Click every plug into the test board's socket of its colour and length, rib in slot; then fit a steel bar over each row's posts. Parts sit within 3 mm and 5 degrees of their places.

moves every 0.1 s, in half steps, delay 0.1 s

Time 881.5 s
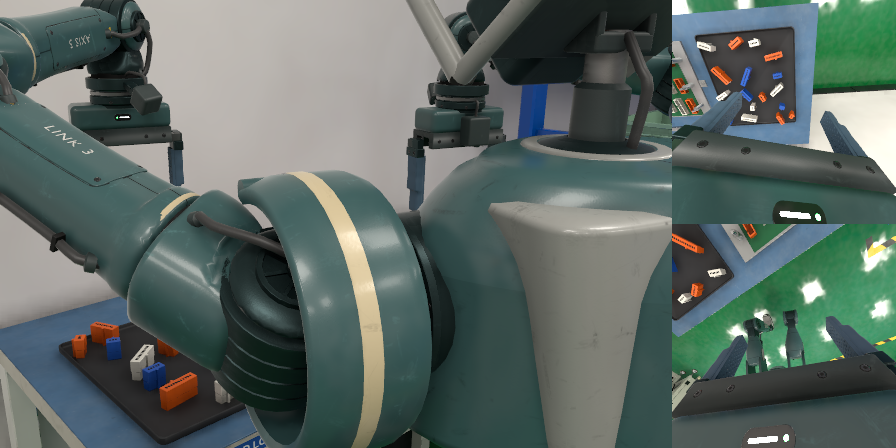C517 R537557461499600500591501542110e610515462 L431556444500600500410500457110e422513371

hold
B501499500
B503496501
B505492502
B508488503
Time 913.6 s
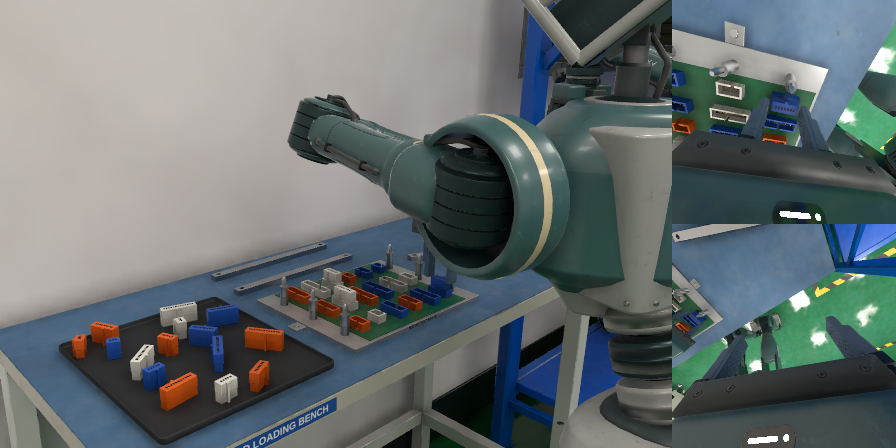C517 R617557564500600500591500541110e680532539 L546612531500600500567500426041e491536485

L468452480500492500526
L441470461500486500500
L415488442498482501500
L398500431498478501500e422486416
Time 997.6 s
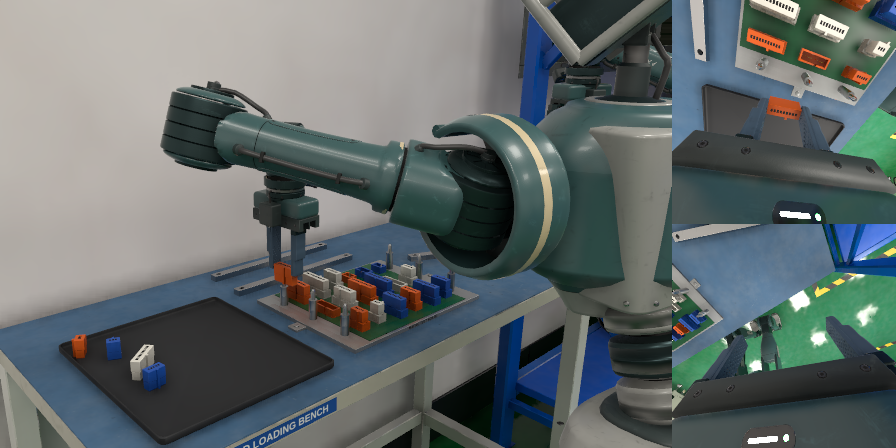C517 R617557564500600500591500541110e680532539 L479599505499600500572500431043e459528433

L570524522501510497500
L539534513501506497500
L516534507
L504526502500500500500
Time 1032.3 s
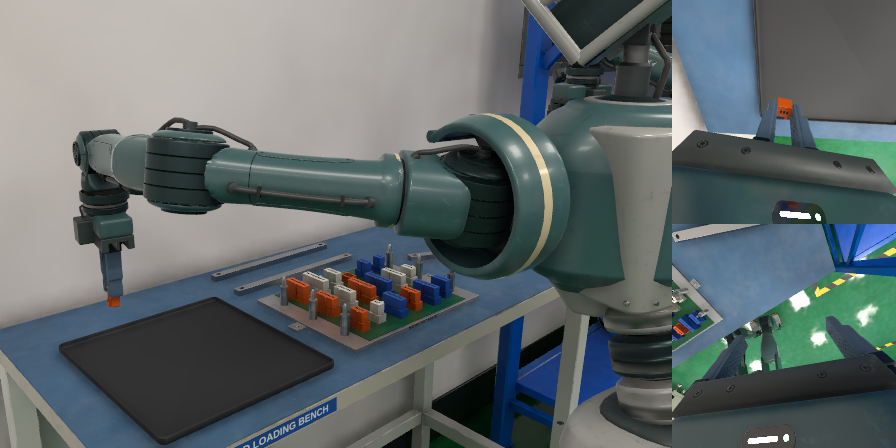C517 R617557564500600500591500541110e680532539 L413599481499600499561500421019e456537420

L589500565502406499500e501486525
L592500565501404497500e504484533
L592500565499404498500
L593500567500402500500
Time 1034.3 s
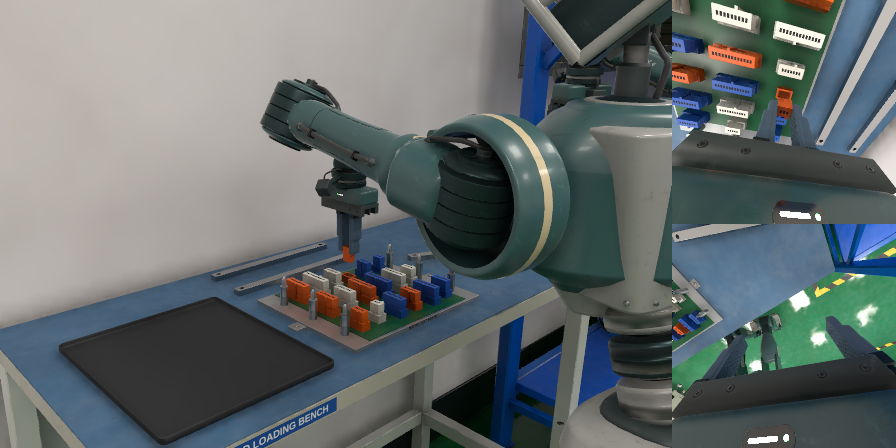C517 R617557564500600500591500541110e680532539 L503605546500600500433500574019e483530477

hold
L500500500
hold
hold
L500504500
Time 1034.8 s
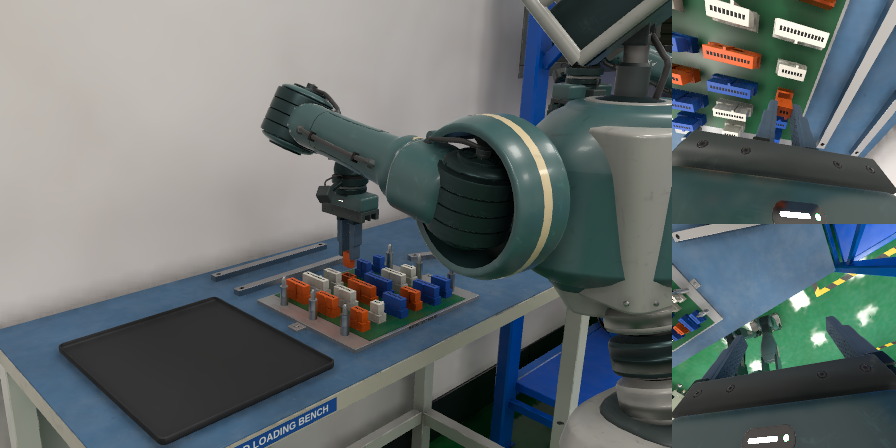C517 R617557564500600500591500541110e680532539 L503608546500600500433500574019e483531477

L500512500
L498516501
L498516501
L499516498
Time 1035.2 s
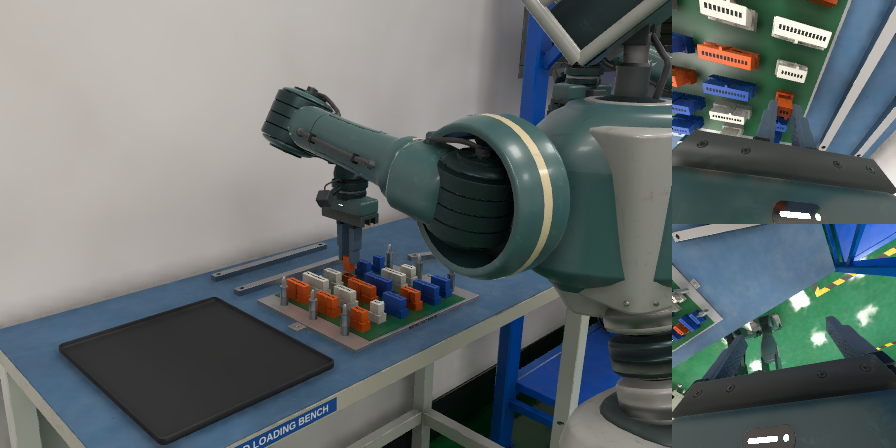C517 R617557564500600500591500541110e680532539 L503610546500600500433500574019e483532478

L500516500
L500518500
L500520500
L500524500
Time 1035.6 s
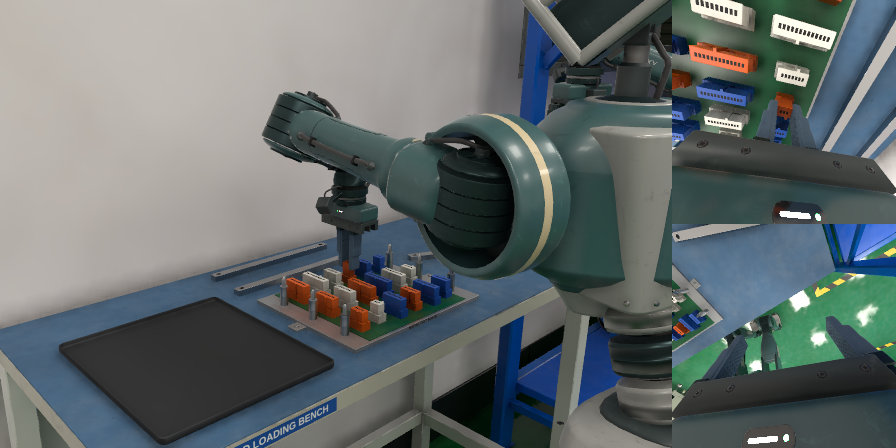C517 R617557564500600500591500541110e680532539 L503613546500600500433500574019e483534478

L500528500
L500526500
hold
L500510500
L500500500
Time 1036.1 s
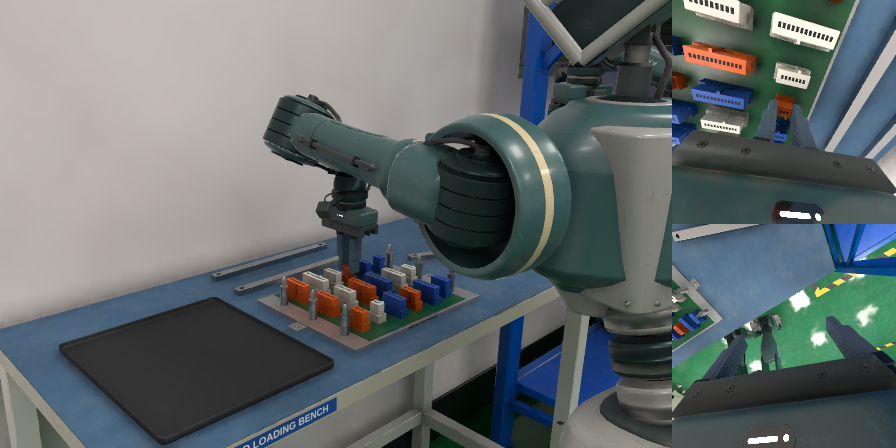C517 R617557564500600500591500541110e680532539 L503615546500600500433500574019e483535478

L500498500
hold
hold
hold
E499500
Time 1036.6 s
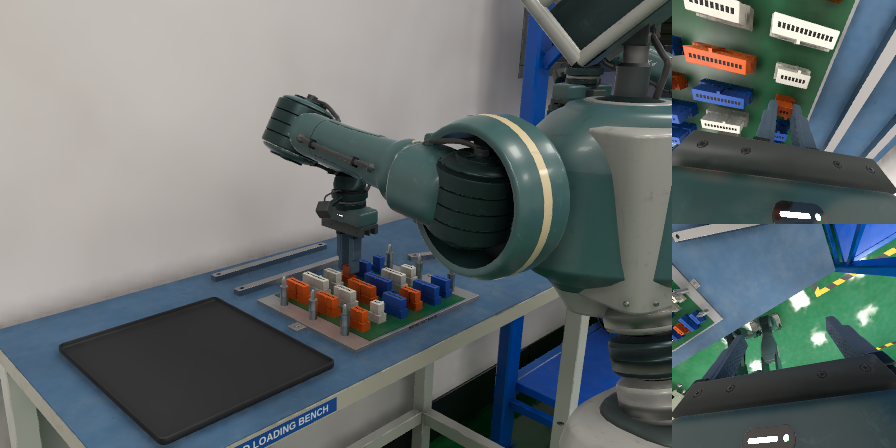C517 R617557564500600500591500541110e680532539 L503615546500600500433500574019e483535478

E486500
E459500
E431500
E416500
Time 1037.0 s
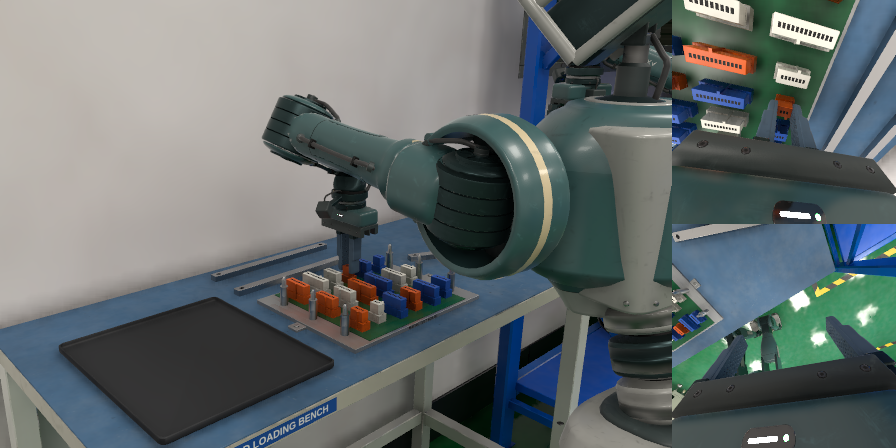C517 R617557564500600500591500541110e680532539 L503615546500600500433500574019e483535478

E422500
E448500
hold
hold
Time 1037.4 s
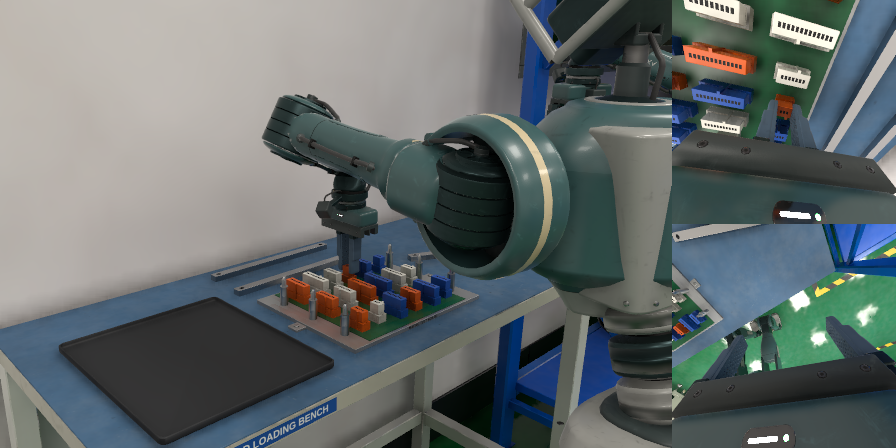C517 R617557564500600500591500541110e680532539 L503615546500600500433500574019e483535478

hold
hold
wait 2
L500498500500500500510
L500498500500500500506
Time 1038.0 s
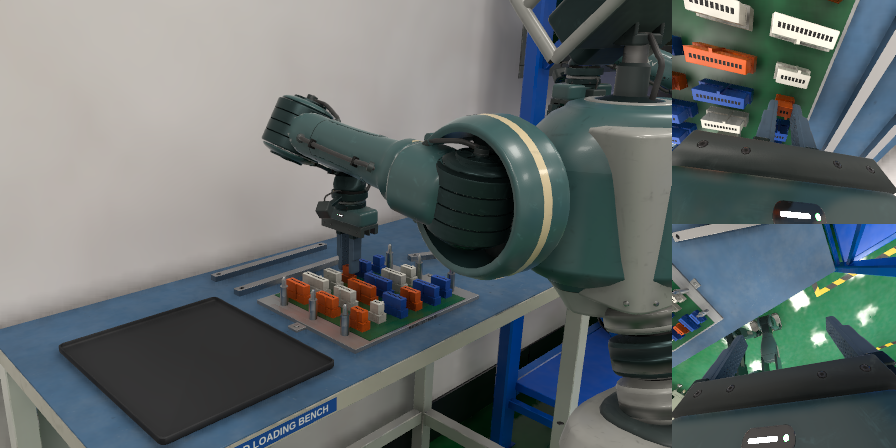C517 R617557564500600500591500541110e680532539 L503615546500600500433500574019e483535478

L500498500
hold
L500498500
L500482500
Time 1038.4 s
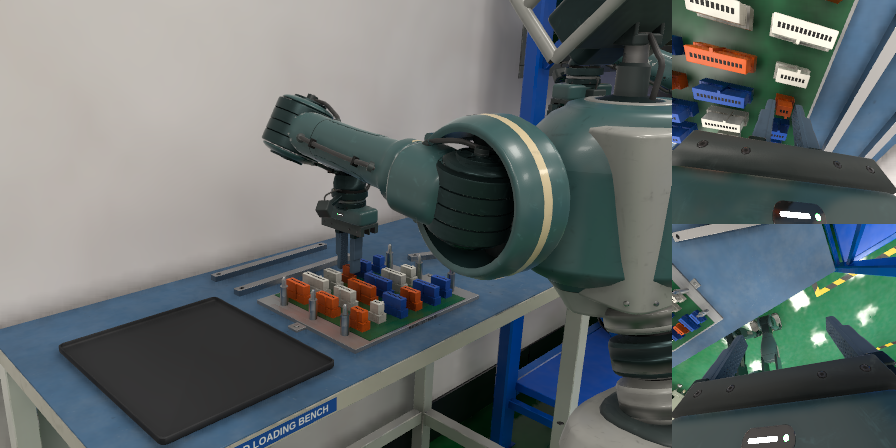C517 R617557564500600500591500541110e680532539 L503614546500600500433500574025e483535478

L500462500500502500507
L494452498500514500500
L487452498500530500500
L477470499500552500500
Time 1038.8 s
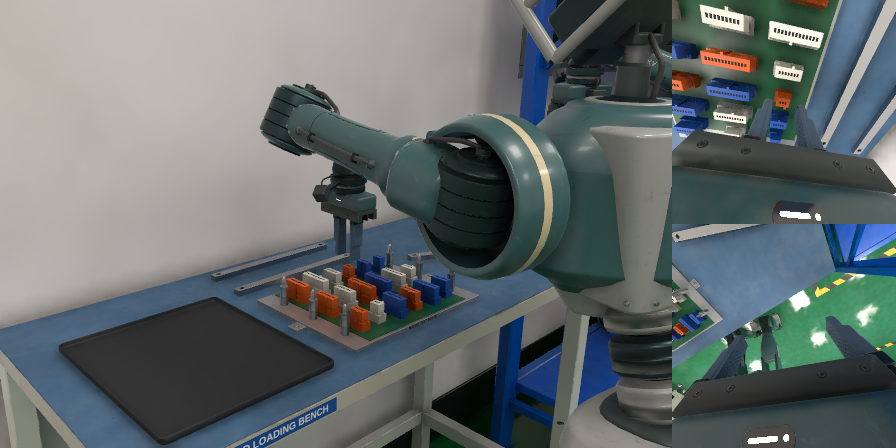C517 R617557564500600500591500541110e680532539 L502606546500600500439500579032e482531477

L467490499500574500500
L460500499500586500500
L457500500502592501500
L458500498502594501500
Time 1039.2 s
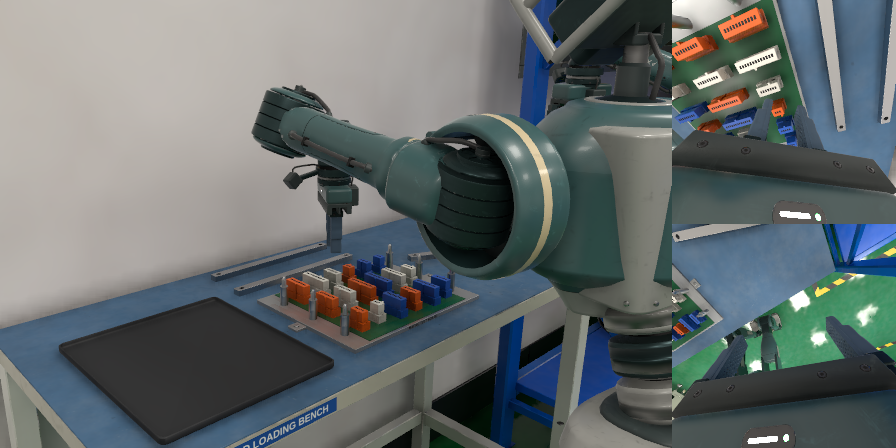C517 R617557564500600500591500541110e680532539 L495603546500600500491500600032e480532475

L458502498500594500500e491506492
L457500500500594500500
L457500500502594501500
L458500498502596501500
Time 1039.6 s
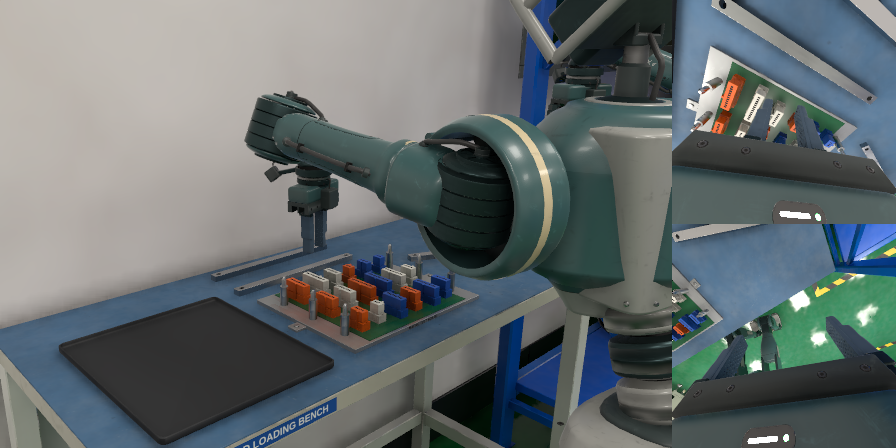C517 R617557564500600500591500541110e680532539 L485603545500600500559500581032e477534473

L458500498500596500500
L457500500500594500500
L458502498502594501500
L458500498502594501500
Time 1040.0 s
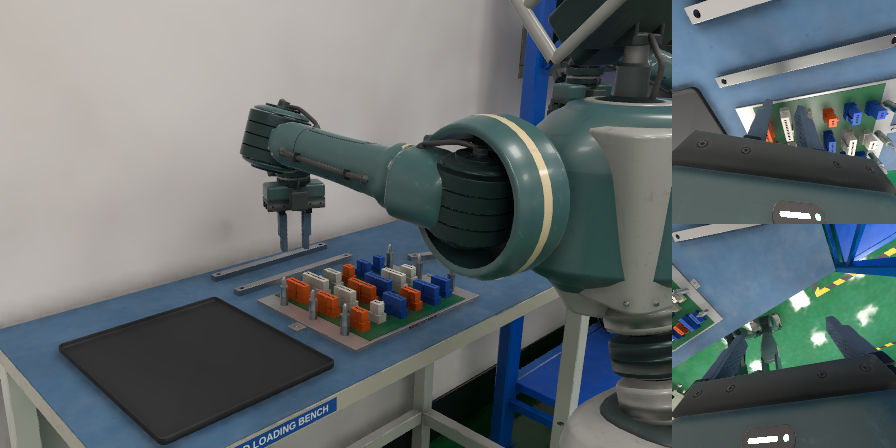C517 R617557564500600500591500541110e680532539 L476604545500600500598500522032e475537471

L458498498502594501500
L460502499500590500500
L464502500499582502500
L474502499501560503500
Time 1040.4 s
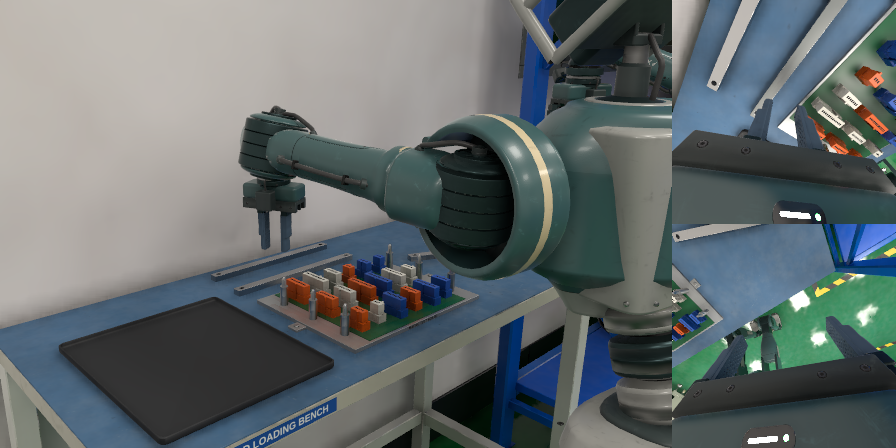C517 R617557564500600500591500541110e680532539 L467604545500600500589499455032e475540471

L484502499502538501500
L491502499500518500500
hold
hold
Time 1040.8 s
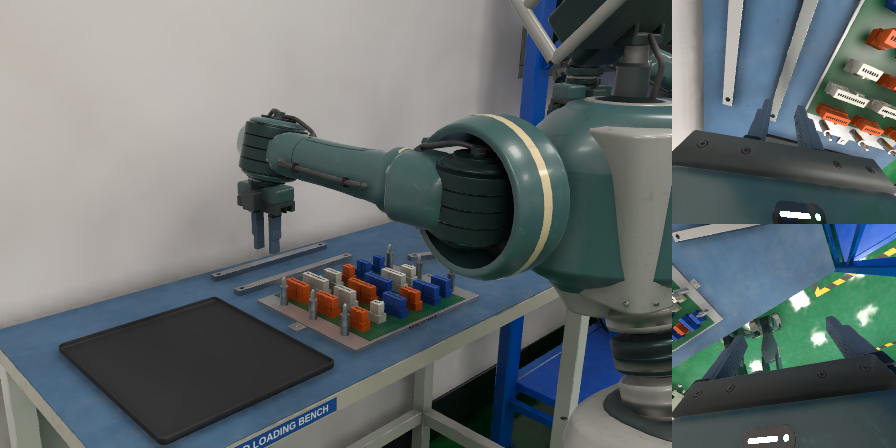C517 R617557564500600500591500541110e680532539 L463604544500600500575500434032e475541471

B501500499
B509499495
B524496488
B539493481
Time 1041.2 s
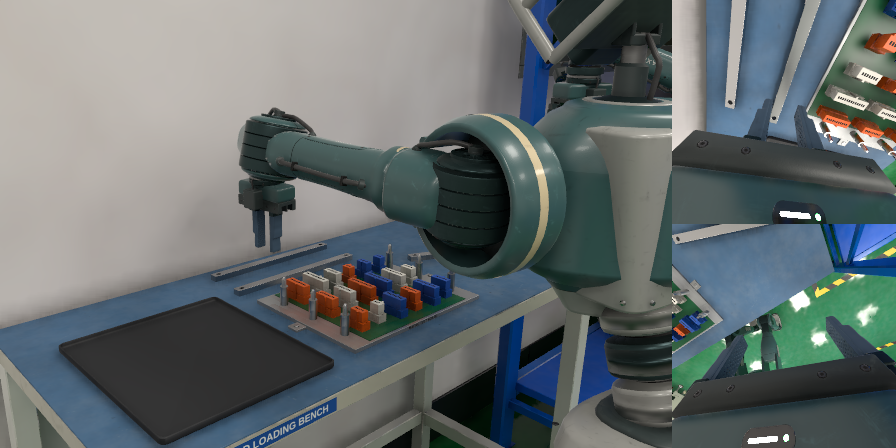C517 R617557566500600500591500540110e680532540 L464603548500600500574500433032e474541473

B546492477
B544492478
B534494483
L501498498 B518497490
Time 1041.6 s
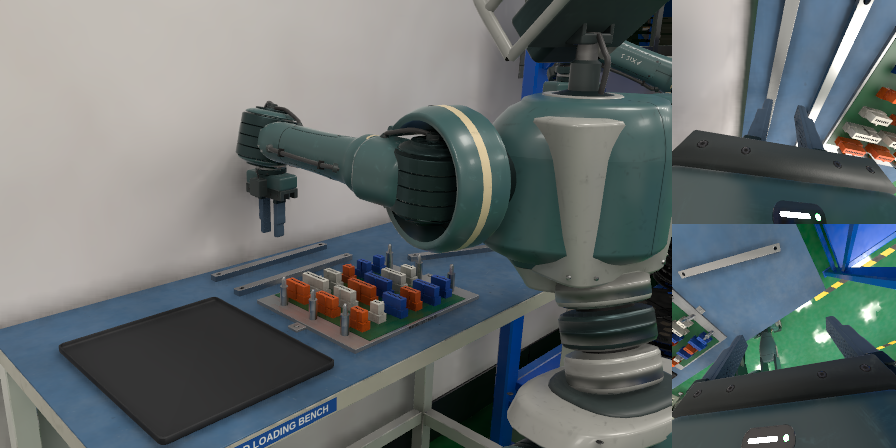C517 R618557582500600500594500534110e679532551 L464604574500600500570500429032e470541497

hold
hold
hold
hold
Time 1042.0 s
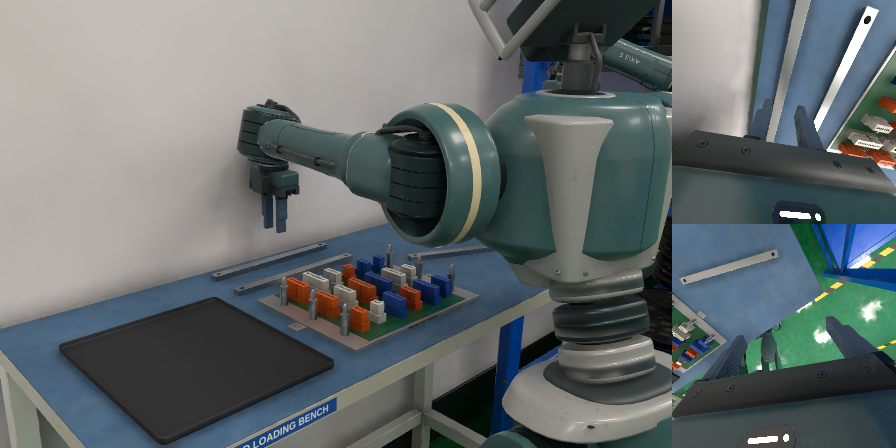C517 R619557584500600500594500533110e679532554 L464604577500600500569500428032e469541504

hold
hold
L499512502
L498526503
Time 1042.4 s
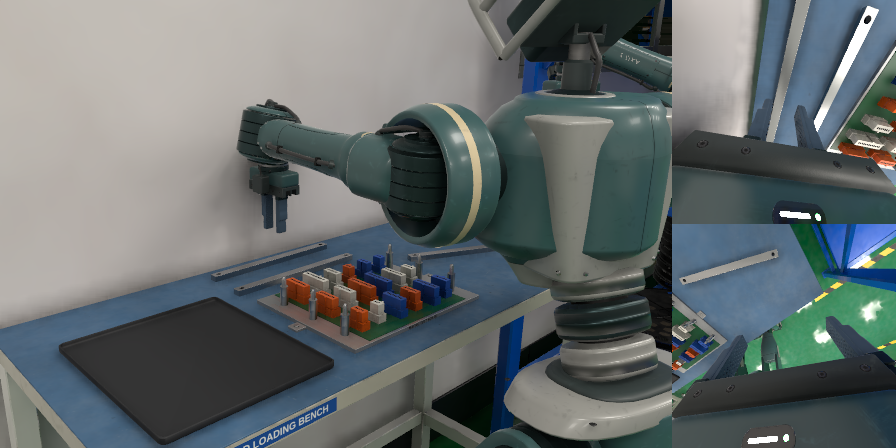C517 R619557584500600500594500533110e679532554 L464604578500600500569500428032e469541503

L498540503500502500500
L497548505
L498552503
L497546501
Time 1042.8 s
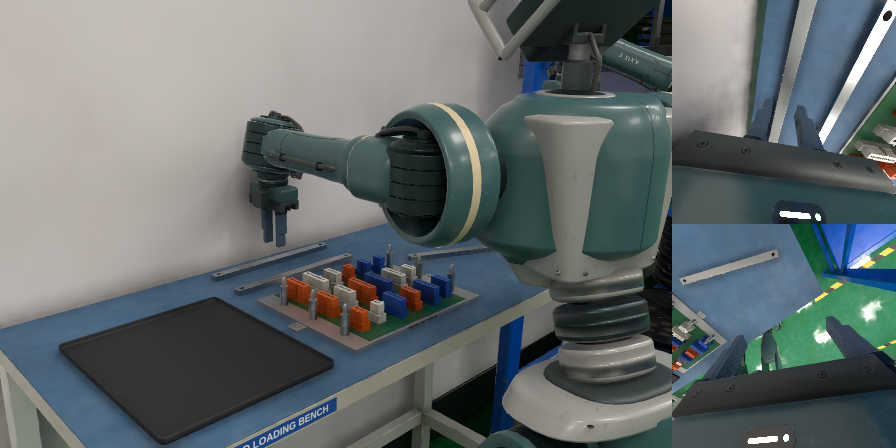C517 R619557584500600500594500533110e679532554 L464613579500600500569500427032e471545505

L499534502
L500524500
L500516500
L498510499500500500468
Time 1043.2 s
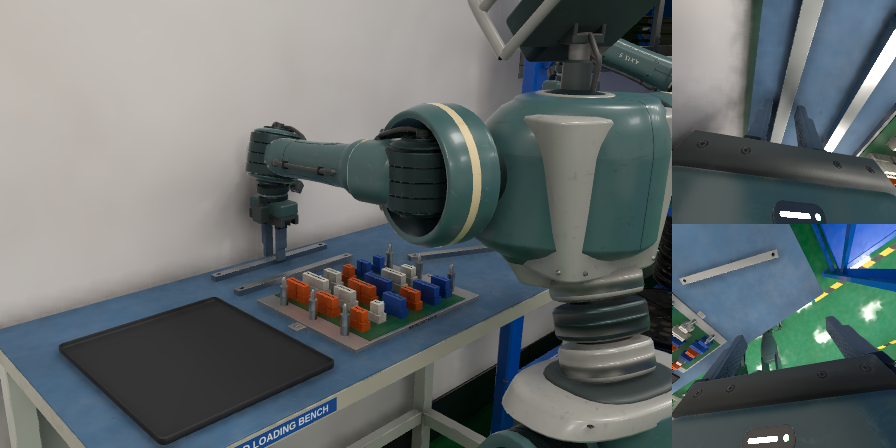C517 R619557584500600500594500533110e679532554 L464620579500600500568500427032e472550506

L500506500
hold
hold
hold
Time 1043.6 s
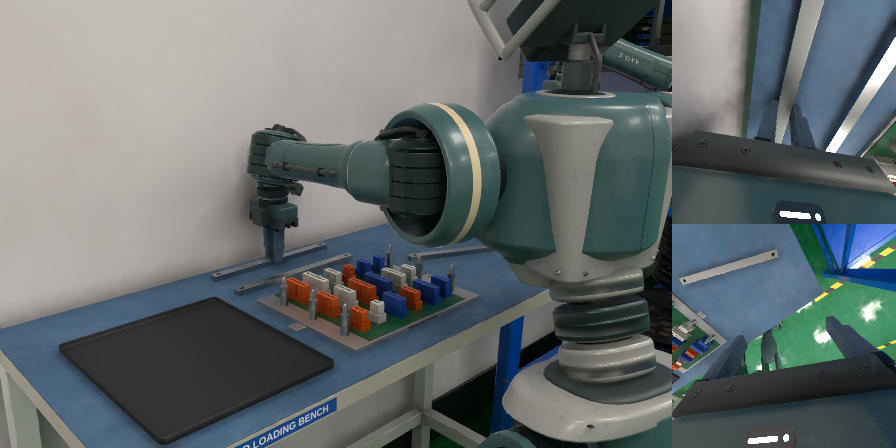C517 R619557584500600500594500533110e679532554 L464622579500600500569500427018e472550506

hold
L500496500
L500482500
L500460500
L500434500
L504418497
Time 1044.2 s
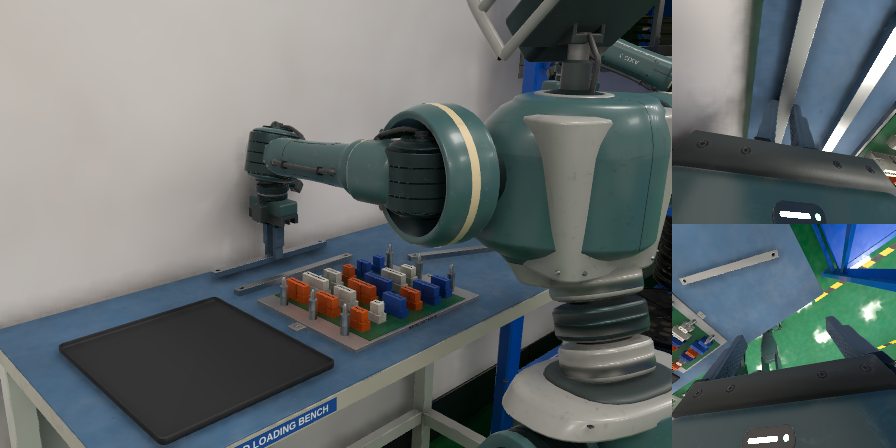C517 R619557584500600500594500533110e679532554 L464618579500600500569500427018e471548506

L519426483
L536444465
L554470443
L571488425
